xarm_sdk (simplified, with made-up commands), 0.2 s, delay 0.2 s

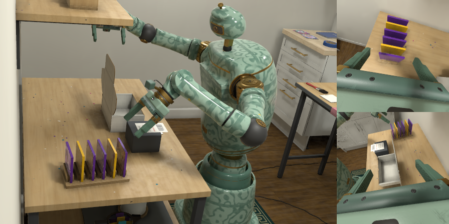R 615 -123 313, 1 82 -58, 100 2 6, 110. L 604 402 185, 69 8 -71, 10 -99 -1, 110. Base. Camera 907 1595 828, -30 -85 -43, -95 27 13
right.set_servo_cartesian([614.7, -123.1, 312.9, 174.6, -54.5, 95.8])
right.set_gripper_position(850)
left.set_servo_cartesian([604.2, 402.2, 184.7, -178.8, -44.4, 5.2])
left.set_gripper_position(850)
base.move(0.0, 0.0, 0.0)

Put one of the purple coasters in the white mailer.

right.set_servo_cartesian([614.8, -123.4, 312.5, 174.6, -54.5, 95.9])
left.set_servo_cartesian([628.4, 399.9, 128.7, -179.6, -44.4, 6.3])
